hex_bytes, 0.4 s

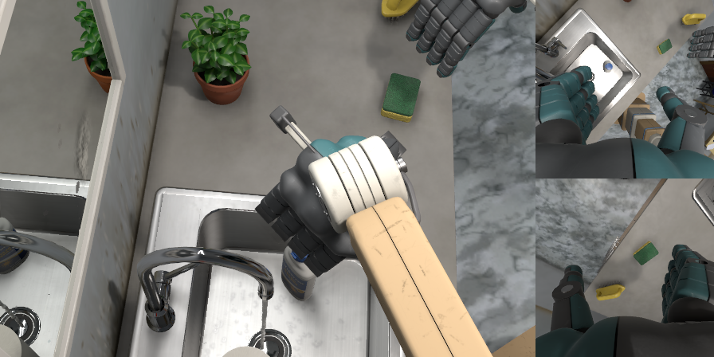R 371 1026 805, 0 100 0, -85 0 -52, 156, tips 0 -96 181, 43 93 184, 14 93 184, -14 93 184, -43 93 184. L 108 873 414, 4 92 40, 73 -30 62, 116, tips 0 74 181, 43 -67 184, 14 -67 184, -14 -67 184, -43 -67 184. Camera 1249, 2 89 45, 100 -2 0

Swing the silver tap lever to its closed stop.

7FC7FF803800800801000800800800800800800800800800800800800800800800B159879954EAB7C64573E8007808008008A48008008A48008008A48008008A4800
